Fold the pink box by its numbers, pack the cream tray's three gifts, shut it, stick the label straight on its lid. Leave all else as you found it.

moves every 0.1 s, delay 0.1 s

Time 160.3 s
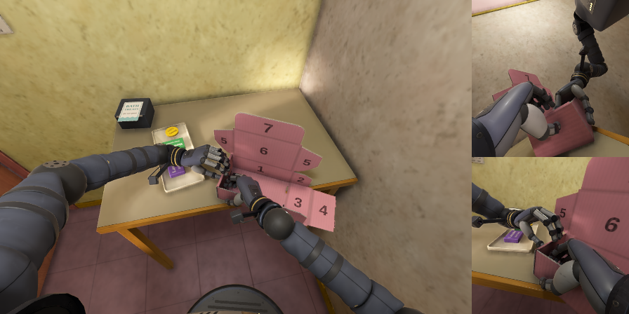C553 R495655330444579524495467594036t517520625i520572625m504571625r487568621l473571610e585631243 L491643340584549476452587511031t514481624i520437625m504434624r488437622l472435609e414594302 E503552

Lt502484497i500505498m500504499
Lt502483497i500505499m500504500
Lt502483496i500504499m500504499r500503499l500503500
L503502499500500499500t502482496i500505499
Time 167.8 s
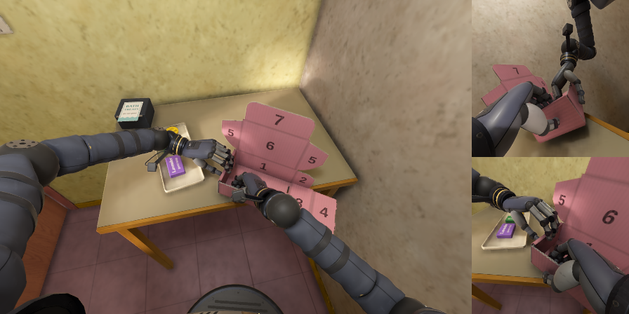C553 R501650327448585508505494600024t516529623i521567625m504568625r487569622l472571609e585630248 L491642343564575480426566514027t515472625i521430625m504430626r488426622l472438609e406581305 E503552

R500501500499500500500t501500500 Lt501492497i500505499m500503499l500496500
Rt501503499 Lt502483494i500511498m500506499r500503499l500498500
Rt500502500 Lt501484494i500510498
R500500500
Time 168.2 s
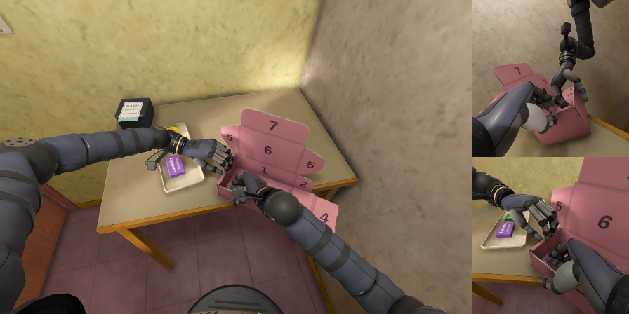C553 R501650327449586506505496600030t515524624i521569625m504569625r487570622l472571609e584630248 L491641343563575480426566514007t516458621i521438624m504435624r487429621l472435609e406581305 E503552

Lt500495499i500503499m500503500l500502500
Lt500497499i500503499r500501500
R506490497498502497500 L500495500500499504500t499515505i500497502m500500501r500502501
R517471492493505491500 L502485501501497512500t499507503i500498501r500509501
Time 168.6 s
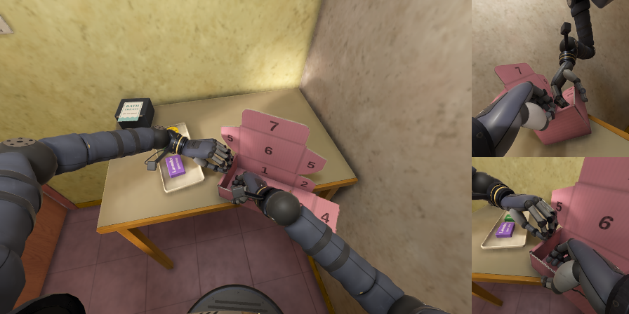C553 R501649326449586506506496600029t515524625i521569625m504569625r487570622l472571609e584630249 L491641343563575480426565514000t516452619i521441623m504438624r487431621l472437609e405580305 E503552

R527465491494505488500t500509500i500492500m500492500r500492500l500492500 L506482501502495517500t500503502i500499500m501500500
R535476494500501489500t500505499i500498500m500499500r500494500l500494500 L512487499502494518500t500503501i500499500m501500500r500505500
R541490499505498491500t501516496i500492498m500496499r500494500l500494500 L523494496501493517500t500496499i500504500m500502500
R545499504506496494500t500504500i500495500m500495500r500495500l500495500e543483488 L536499494501491516500t501489496i499508498m500504499
